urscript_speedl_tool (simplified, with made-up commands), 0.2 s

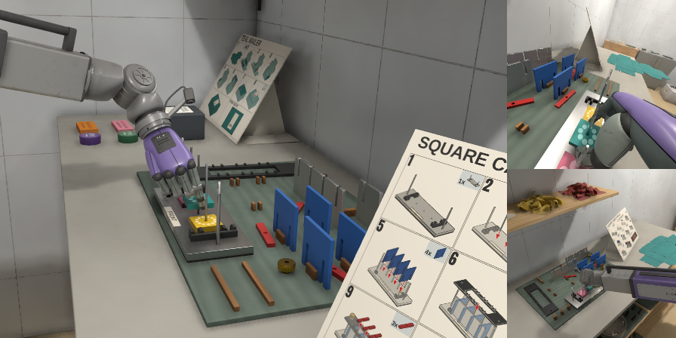R -85 370 938, 37 92 15, 34 2 -94, 23, tips 16 14 122, 15 72 123, 7 33 75, -8 30 68, -17 31 61. Base. Camera 1229, 1 32 95, 100 -4 0

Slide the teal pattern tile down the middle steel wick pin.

speedl(in_tool([-0.011, 0.001, 0.028, 0.00, 0.00, 0.00]), a=5)
rq_move(232)
set_thumb([0.000, 0.000, 0.000])
set_index([0.000, 0.000, 0.000])
set_middle([0.000, 0.000, 0.000])
set_ring([0.000, 0.000, 0.000])
set_little([0.000, 0.000, 0.000])
set_base([0.000, 0.000, 0.00])
